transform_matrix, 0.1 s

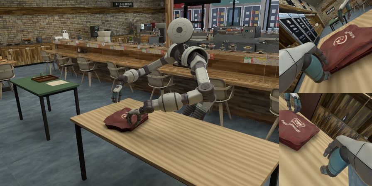R 761 -148 103, 12 13 -98, 71 68 17, 36, tips 21 29 153, 30 86 154, 6 86 155. L 716 378 76, 17 -18 -97, -68 69 -25, 28, tips 21 -34 153, 30 -83 154, 6 -82 154. Base. Camera 1092 2137 909, -23 -92 -30, -97 25 -4
right matrix: -0.696 0.708 0.120 0.761 0.718 0.684 0.128 -0.148 0.008 0.175 -0.985 0.103; gripper: 0.036; thumb: 0.021 0.029 0.153; index: 0.030 0.086 0.154; middle: 0.006 0.086 0.155
left matrix: -0.715 -0.678 0.172 0.716 -0.699 0.692 -0.181 0.378 0.004 -0.250 -0.968 0.076; gripper: 0.028; thumb: 0.021 -0.034 0.153; index: 0.030 -0.083 0.154; middle: 0.006 -0.082 0.154
base: 0.000 0.000 0.000

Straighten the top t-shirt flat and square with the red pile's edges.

right matrix: -0.696 0.708 0.120 0.761 0.718 0.684 0.128 -0.148 0.009 0.175 -0.985 0.102; thumb: 0.021 0.030 0.153
left matrix: -0.721 -0.674 0.159 0.710 -0.693 0.701 -0.170 0.367 0.003 -0.233 -0.972 0.092; gripper: 0.029; middle: 0.006 -0.083 0.154
